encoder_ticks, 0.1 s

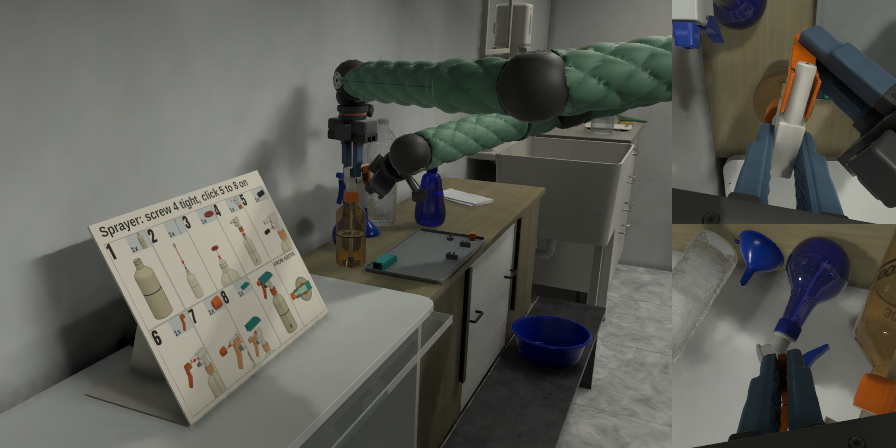R joints 73 -17 -90 48 16 -98 60, 942 281 182, 67 -54 -52, 17 78 -60, 7. L joints 81 40 -83 71 -97 88 -71, 966 343 228, 0 -1 -100, -98 21 0, 17. Torso joints 775. Base. Camera 279 1684 535, 46 -84 -28, -88 -48 0
2873,1854,1028,2589,2234,931,2730,7,2973,2504,1103,2860,944,3054,1240,17,775,0,0,2048

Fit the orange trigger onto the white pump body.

2874,1839,1029,2566,2233,940,2727,0,2973,2504,1103,2860,944,3054,1242,0,775,0,0,2048
